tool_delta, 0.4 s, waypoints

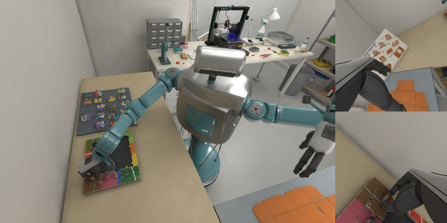R -303 741 354, 0 100 -2, -96 -1 -27, 2, tips 15 35 125, 16 58 126, 7 45 65. L 455 451 292, 0 100 0, 59 0 81, 96, tips 15 12 123, 21 -106 124, 4 -106 125. Base. Camera 1578, 3 68 74, 100 -5 0

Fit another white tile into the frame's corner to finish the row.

R500500508500500500498t500501500i500499500m500500500 L500500500 B500500500
